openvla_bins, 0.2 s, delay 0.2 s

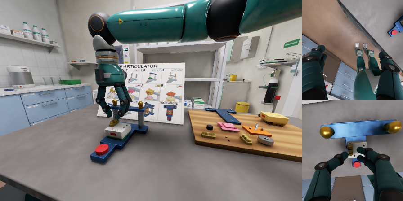R -117 40 322, 3 97 23, 96 3 -29, 20, tips 0 -19 145, 12 18 146, -12 18 146. L -326 -44 71, 0 97 25, 91 -10 40, 126, tips 0 75 145, 12 -74 147, -12 -74 147. Base. Head -24 14. Camera 207, 0 -97 -25

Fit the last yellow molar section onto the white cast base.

163 128 124 129 127 130 44 128 128 128 128 128 128 128 128 128 128 128 128 128 128 128 255 128 128 128 128 128 128 128 128 128 128 128 128 128 128
